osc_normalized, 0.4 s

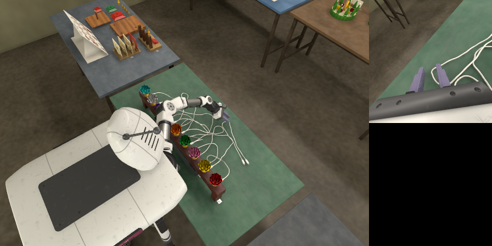R 872 216 838, 50 -51 -70, -71 -71 0, 29. Base. Camera 65 -448 2248, 32 47 -82, 81 -58 -2

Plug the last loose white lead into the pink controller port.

[-0.082, -0.190, 0.367, 0.007, -0.012, -0.352, 0.47, 0.000, 0.000, 0.000]
